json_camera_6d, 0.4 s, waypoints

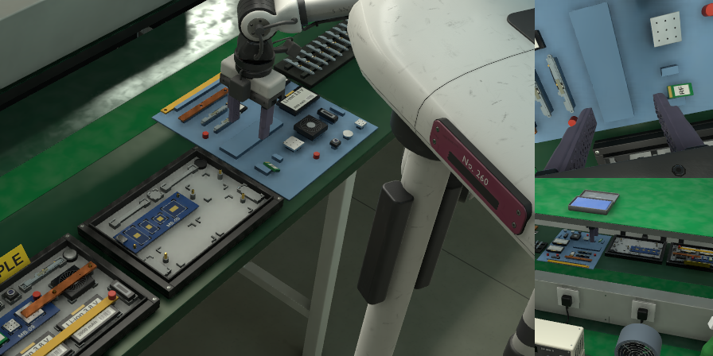R -33 -100 1574, -8 74 67, 78 47 -42, 60. Base. Camera 1040, 7 -74 -67
{"arm": {"position": [-0.033, -0.100, 1.574], "rotation": [0.625, -0.485, 0.612, 0.776, 0.466, -0.425], "gripper": 0.060}, "base": [0.000, 0.000, 0.000]}

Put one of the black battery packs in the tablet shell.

{"arm": {"position": [0.056, -0.176, 1.685], "rotation": [0.626, -0.487, 0.609, 0.776, 0.466, -0.425], "gripper": 0.060}, "base": [0.000, 0.000, 0.000]}
